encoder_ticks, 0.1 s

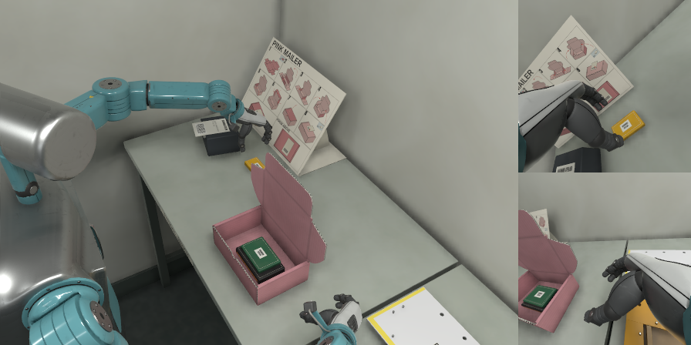R joints 28 31 7 97 69 -81 27, 531 -263 132, -7 76 -64, 99 -1 -11, 74, tips 15 2 124, 21 91 125, 4 91 125. L joints 90 41 -87 64 67 -53 33, 683 319 119, -1 0 -100, -100 -4 1, 66, tips 15 -6 124, 21 -87 125, 4 -88 125. Torso joints 294. Base. Camera 124 -707 1037, 37 65 -66, 87 -49 0
2369,2396,2122,3157,2835,1130,2350,74,15,2,124,21,91,125,4,91,125,3072,2512,1055,2781,2806,1444,2425,66,15,-6,124,21,-87,125,4,-88,125,294,0,0,2048

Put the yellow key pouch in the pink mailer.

2368,2396,2122,3157,2836,1130,2350,74,15,3,124,21,91,125,4,91,125,3030,2475,1060,2699,2805,1498,2391,66,15,-6,124,21,-88,125,4,-88,125,294,0,0,2048
